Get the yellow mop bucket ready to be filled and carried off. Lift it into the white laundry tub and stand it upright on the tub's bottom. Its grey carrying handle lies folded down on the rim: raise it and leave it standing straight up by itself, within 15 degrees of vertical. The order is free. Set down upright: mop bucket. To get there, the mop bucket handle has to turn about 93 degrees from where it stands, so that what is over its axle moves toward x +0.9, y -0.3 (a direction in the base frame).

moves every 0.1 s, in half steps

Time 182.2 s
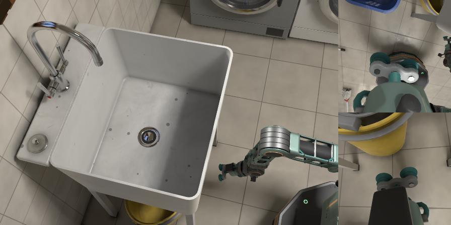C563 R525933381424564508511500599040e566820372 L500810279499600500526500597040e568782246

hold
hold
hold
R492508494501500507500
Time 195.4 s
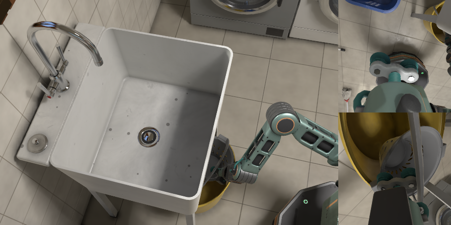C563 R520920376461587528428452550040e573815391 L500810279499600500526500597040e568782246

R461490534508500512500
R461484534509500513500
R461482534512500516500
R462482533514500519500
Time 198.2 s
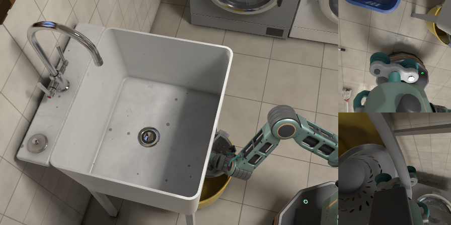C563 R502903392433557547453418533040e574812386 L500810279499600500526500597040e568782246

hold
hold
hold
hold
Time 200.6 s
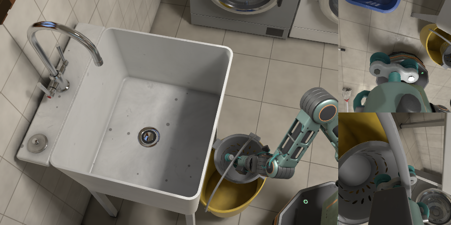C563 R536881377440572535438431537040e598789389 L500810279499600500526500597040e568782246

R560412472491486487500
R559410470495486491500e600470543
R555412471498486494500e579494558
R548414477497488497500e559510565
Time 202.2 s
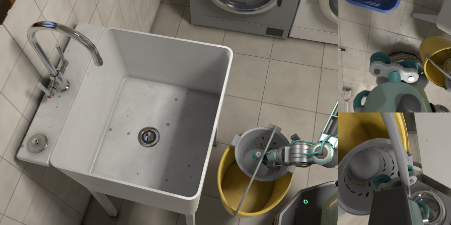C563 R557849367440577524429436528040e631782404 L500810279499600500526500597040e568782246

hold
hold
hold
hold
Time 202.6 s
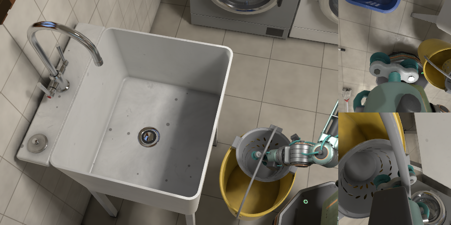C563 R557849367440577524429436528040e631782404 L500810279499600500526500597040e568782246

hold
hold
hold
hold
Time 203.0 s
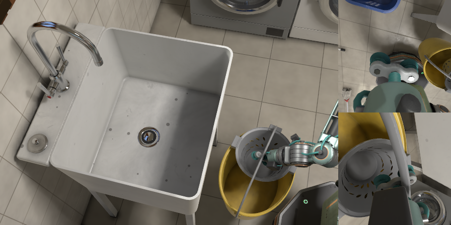C563 R557849367440577524429436528040e631782404 L500810279499600500526500597040e568782246

hold
hold
hold
hold
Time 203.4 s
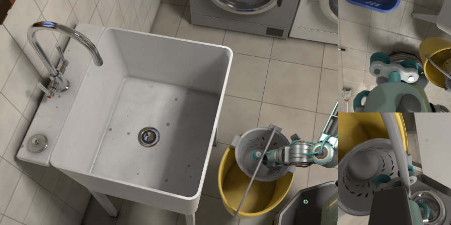C563 R557849367440577524429436528040e631782404 L500810279499600500526500597040e568782246

hold
hold
hold
hold
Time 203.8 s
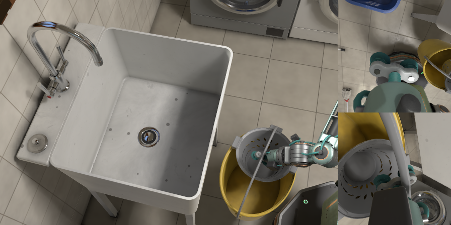C563 R557849367440577524429436528040e631782404 L500810279499600500526500597040e568782246

hold
hold
hold
hold
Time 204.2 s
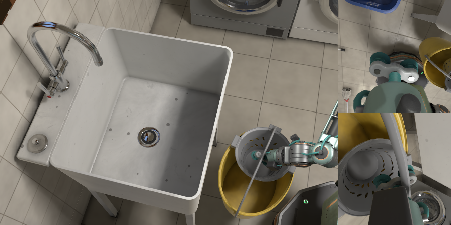C563 R557849367440577524429436528040e631782404 L500810279499600500526500597040e568782246

hold
hold
R502494499 L502498499
R502488499e501494502 L502492499e500494500
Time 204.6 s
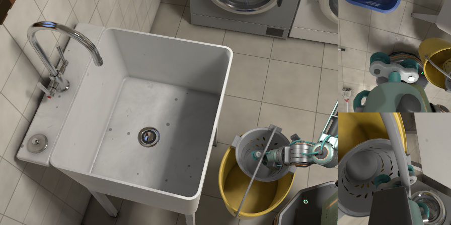C563 R557849367440577524429436528040e631782404 L500810279499600500526500597040e568782246

R502478499e501484502 L500484500e500484500
R503470500e503472500 L500474500e500472500
R503460500e503464500 L502464499e500464500
R502452499e503460500 L502456499e500460500
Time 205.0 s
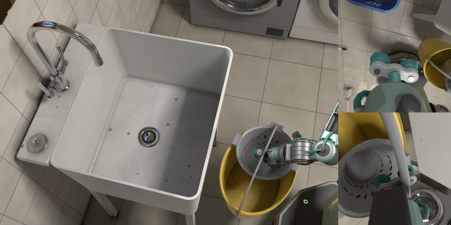C563 R557842367440577524429436528040e631777405 L500803279499600500526500597040e568777246

R502444499e507458499 L500448500e499460498
R502446499e507456499 L500450500e497460497
R502450499e506456500 L502454499e499458498
R502454499e503458500 L502456499e500458500
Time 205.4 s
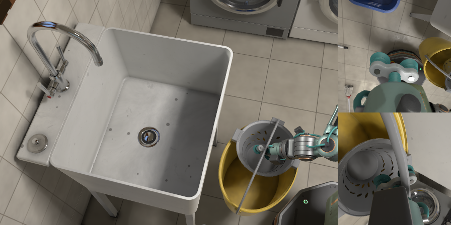C563 R557832367440577524429436528040e632768404 L500793279499600500526500597040e568768245

R502456499e503458500 L502460499e501458502
R502456499e503458500 L500460500e500458500
R502452499e503458500 L500458500e500458500
R503454500e503458500 L502458499e500458500
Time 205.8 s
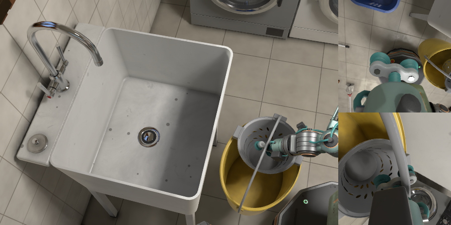C563 R557823367440577524429436528040e632759404 L500784279499600500526500597040e568759246

R503454500e503458500 L502458499e500458500
R502456499e501458502 L500458500e500458500
R502454499e503458500 L500458500e500458500
R502454499e503458500 L502460499e500458500
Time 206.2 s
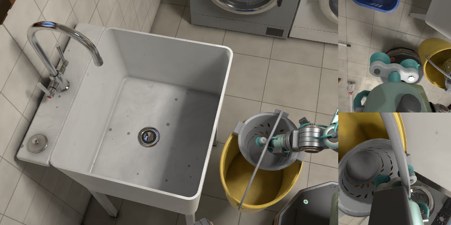C563 R557814367440577524429436528040e632750405 L500775279499600500526500597040e568750246

R502452499e503458500 L502458499e500458500
R502454499e503458500 L502456499e500458500
R502454499e503458500 L501456502e500458500
R502456499e503458500 L501460502e500458500
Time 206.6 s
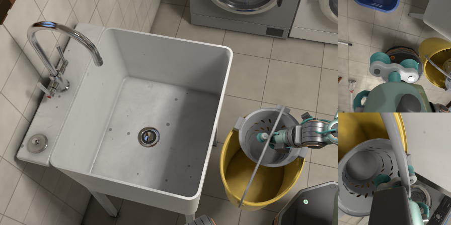C563 R557805367440577524429436528040e632741404 L500766279499600500526500597040e568741245

R502454499e503458500 L502460499e500458500
R502454499e503458500 L502458499e500458500
R502454499e503458500 L502456499e500458500
R503456500e503458500 L502458499e500458500
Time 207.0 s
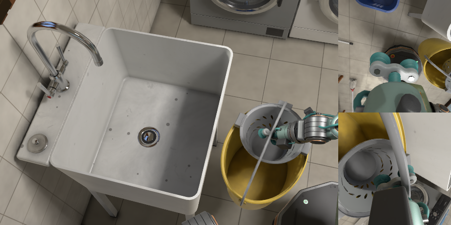C563 R557796367440577524429436528040e632732404 L500757279499600500526500597040e568732246

R503456500e501458502 L500460500e501458502
R502462499e498460501 L500466500e503458503
R502470499e496464501 L502476499e503462503
R502482499e498478501 L502486499e501478502
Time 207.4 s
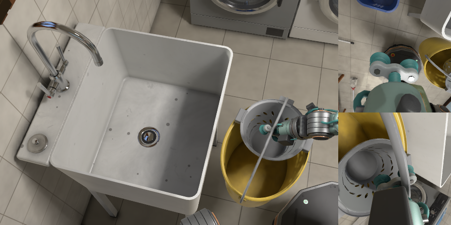C563 R557790367440577524429436528040e631724405 L500751279499600500526500596040e568723246

hold
hold
hold
hold
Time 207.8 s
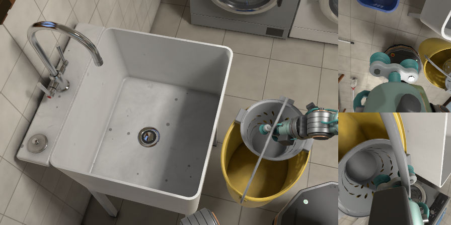C563 R557790367440577524429436528040e631723405 L500751279499600500526500597040e568723246

R503492497 L502496499
R502486499e503492500 L502490499e500492500
R502478499e503482500 L502482499e500482500
R502468499e503472500 L500472500e500472500
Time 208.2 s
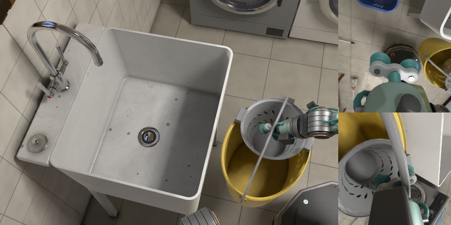C563 R557787367440577524429436528040e631721405 L500748279499600500526500597040e568721246

R502458499e503464500 L500464500e500464500
R502450499e506458500 L502454499e499460498
R503444497e508456501 L502446499e497460497
R504444499e508458501 L502448499e497460497
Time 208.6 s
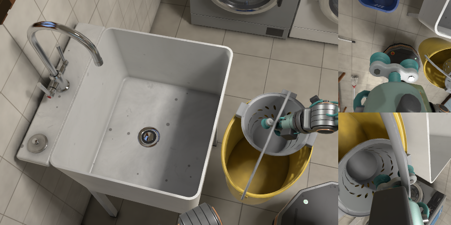C563 R557777367440577524429436528040e632713404 L500738279499600500526500597040e568713246

R503450500e506458500 L502456499e500460500
R502456499e503458500 L500460500e500458500
R502456499e502458499 L500458500e500458500
R502456499e500458500 L502460499e500458500
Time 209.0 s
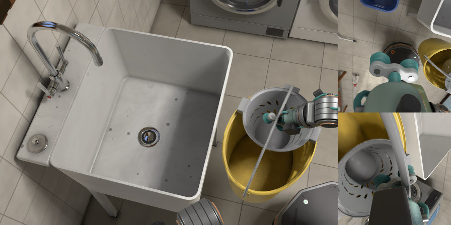C563 R557768367440577524429436528040e632704404 L500729279499600500526500597040e568704246

R502454499e503458500 L502458499e500458500
R502452499e504458499 L502456499e500458500
R502454499e503458500 L502458499e500458500
R503452497e503458500 L502458499e500458500
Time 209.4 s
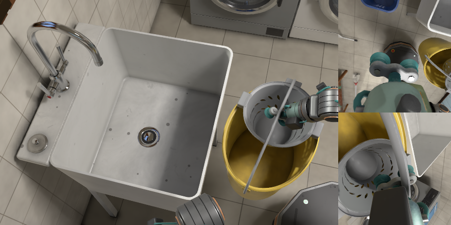C563 R557759367440577524429436528040e632695404 L500720279499600500526500597040e568695245

R503454497e503458500 L502458499e500458500
R503454500e503458500 L502458499e500458500
R503456500e501458502 L502460499e500458500
R502456499e503458500 L500458500e500458500
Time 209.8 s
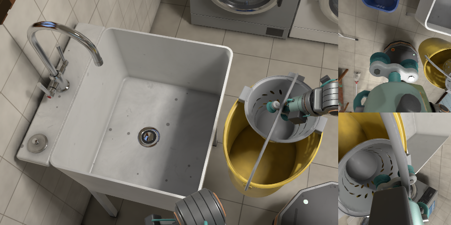C563 R557750367440577524429436528040e632686405 L500711279499600500526500597040e568686245

R502454499e503458500 L500458500e500458500
R502452499e503458500 L502456499e500458500
R502454499e503458500 L503458500e500458500
R502456499e503458500 L503460500e500458500
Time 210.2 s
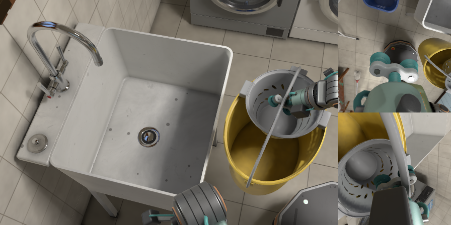C563 R557742367440577524429436528040e632677404 L500703279499600500526500597040e568677246

R503452497e503458500 L502458499e500458500
R503452497e503458500 L502456499e500458500
R502456499e503458500 L502460499e500458500
R503464500e498460501 L502466499e503458503
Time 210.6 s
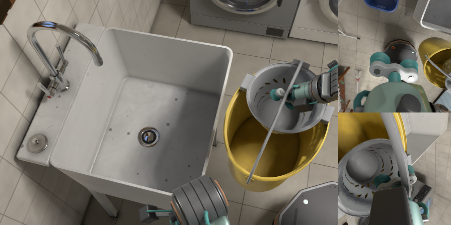C563 R557732367440577524429436528040e632668404 L500694279499600500526500597040e568668246

R502472499e496466501 L502476499e503462503
R502482499e498480501 L500486500e501478502
hold
hold
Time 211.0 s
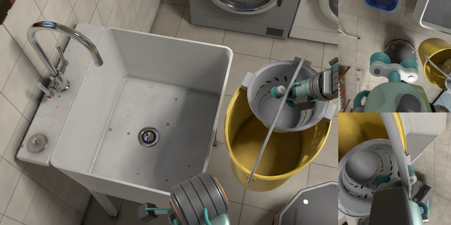C563 R557730367440577524429436528040e631663405 L500691279499600500526500597040e568663246

hold
hold
R502482499501500502500
R502466499
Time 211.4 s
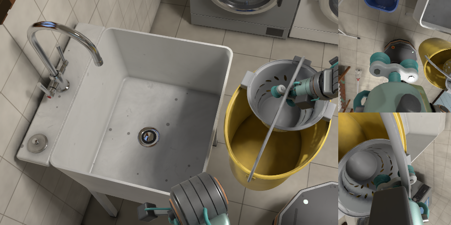C563 R557728367440576524429435528040e632663404 L500691279499600500526500597040e568663246

R497442500501500504500
R493420504501500507500
R485406505502498509500e526494496
R478398508504498507500e512496495
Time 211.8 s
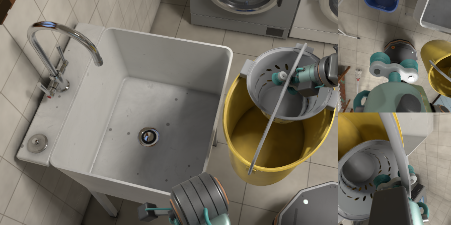C563 R554712368436573524432431526040e637662404 L500691279499600500526500597040e568663246

R468396512504498510500e503496492
R462398514505498512500e497494487
R452406518505498512500
R442420521505496512500
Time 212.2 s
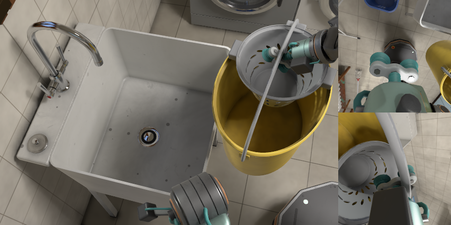C563 R545691372430567525437426523040e636661401 L500691279499600500526500597040e568663246

R432444525503496513500
R424466529505496515500
R415484534506494513500
R408492537505492512500e450516512
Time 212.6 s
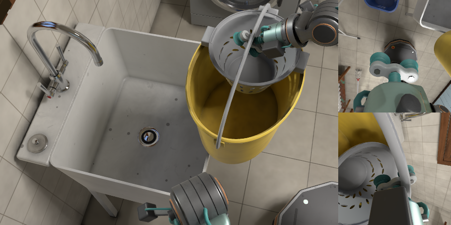C563 R527685379424560524443420518040e629662400 L500691279499600500526500597040e568663246

R405496537503492513500e444520514
R404498536503494513500e444522509
R403498534503494513500
R401496535502492511500
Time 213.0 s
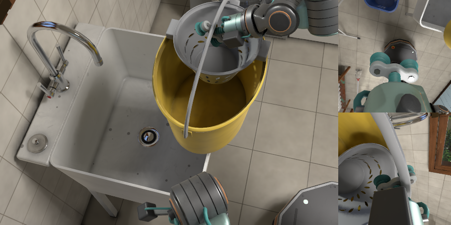C563 R506685387418553522449415513040e617666401 L500691279499600500526500597040e568663246

R405496534502492509500
R414498532501494507500
R423496527501494504500
R432498522500494503500 L503498497
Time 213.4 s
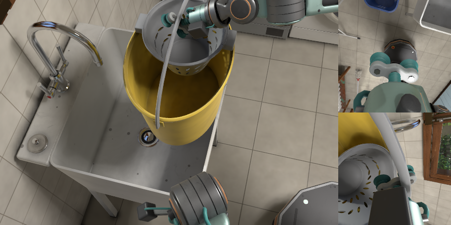C563 R487685394416550518451414510040e604671399 L500691280499600500526500597040e568663246

R442506518
R451518516498496501500e455528497
R459540514500496500500
R466564513
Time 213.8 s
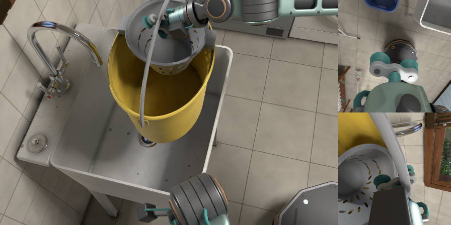C563 R477690398415550516450414509040e595676398 L500691279499600500526500597040e568663246

R477586510501498502500
R485600505
R491608502e488540542
R496606501e486542539
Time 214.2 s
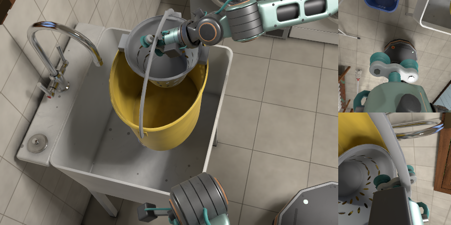C563 R472714399415550515451413509040e591684405 L500691279499600500526500597040e568663246

R496606501
R497606500
R497606500
R496606501e479548521
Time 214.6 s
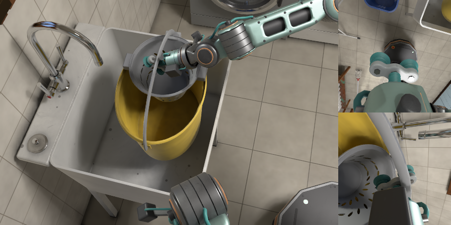C563 R471738400414549515451413509040e588693411 L500691279499600500526500597040e568663246

R496606501e477552520
R496604501e478550514
R497598500502498499500e478548508
R497588500e478546506
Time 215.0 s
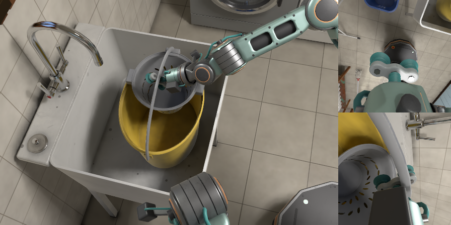C563 R469761400415550515451413508040e582704414 L500691279499600500526500597040e568663246

R497572500
R497556500
R499540498
R500528500
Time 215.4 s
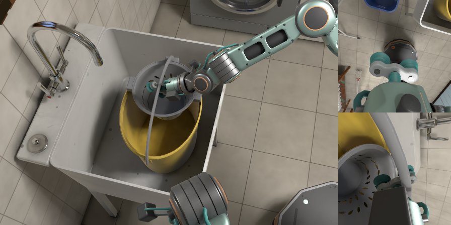C563 R468773401414550515451413509040e579711414 L500691279499600500526500597040e568663246

R502522499
R503520500
R503516500
hold
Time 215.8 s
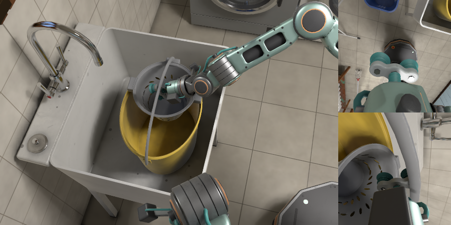C563 R468776400415550515451413508040e578713414 L500691279499600500526500597040e568663246

R500502500
hold
hold
hold
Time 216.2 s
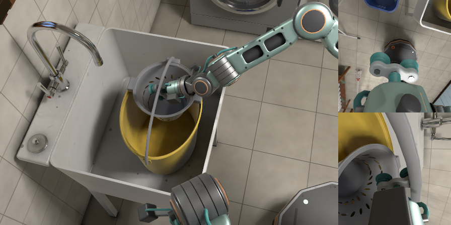C563 R468777400415550515451413508040e577714414 L500691279499600500526500597040e568663246

R500500500504498499500
R500502500509494498500
R502506499516488494500
R503512500525484492500e496496493
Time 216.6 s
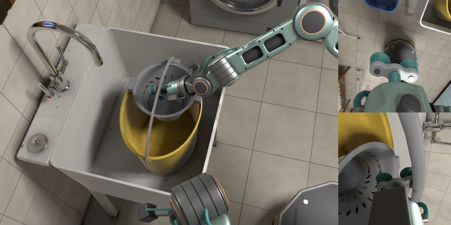C563 R468777400415551514448415497040e577713413 L500691279499600500526500597040e568663246

R502512499528482492500e494496490
R500514500529482491500e494494487
R500512500529482491500
R502510499529480491500
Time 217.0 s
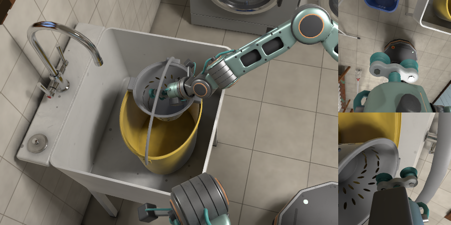C563 R468781400417553514445421472040e576712410 L500691279499600500526500597040e568663246

R502508499529480491500
R503504500529480491500
R502504499529480491500
R503504500529480491500e491478468
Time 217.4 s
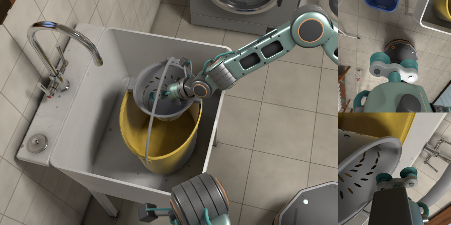C563 R469782400418556514446434448040e574709406 L500691279499600500526500597040e568663246

R502502499528480492500e489472457
R503500497528480492500e490472455
R509502498528480492500e492474457
R516502497525482492500e493474458
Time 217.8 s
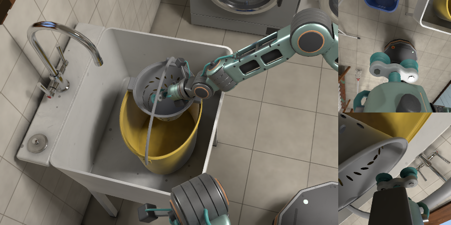C563 R470783400420558514452450428040e572703397 L500691279499600500526500597040e568663246

R527500495522486494500e501468462
R540500492517488496500e507462465
R547494491513490497500e511458464
R550486491511492498500e516454460
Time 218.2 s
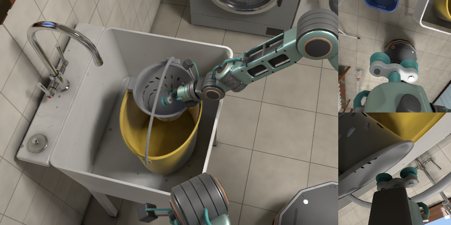C563 R479782399420559514457460419040e573695389 L500691279499600500526500597040e568663246

R550468491509494498500e520446453
R546448492504496499500e531438460
R544432493
R544424493
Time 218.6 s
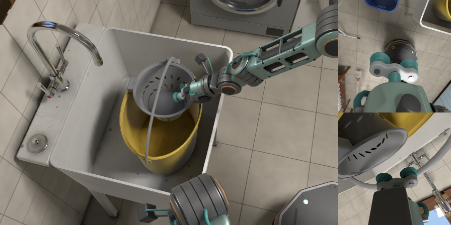C563 R489771397420558514459463417040e580683381 L500691279499600500526500597040e568663246

R549420492
R553420491
R556422491
R552426492e574448491
